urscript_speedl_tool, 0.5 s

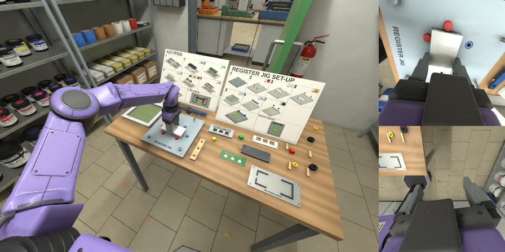R 634 273 135, 0 100 0, 96 0 -27, 94. L -83 546 534, 0 100 0, 45 0 89, 55. Base. Head 16 45. Camera 1471, 0 71 71, 100 0 0

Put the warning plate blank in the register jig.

speedl(in_tool([0.000, 0.000, 0.000, 0.00, 0.00, 0.00]), a=5) # right
rq_move(0) # right
speedl(in_tool([0.003, -0.001, 0.020, 0.00, 0.00, 0.00]), a=5) # left
rq_move(133) # left
set_base([0.000, 0.000, 0.000])
set_head([0.00, 0.00])
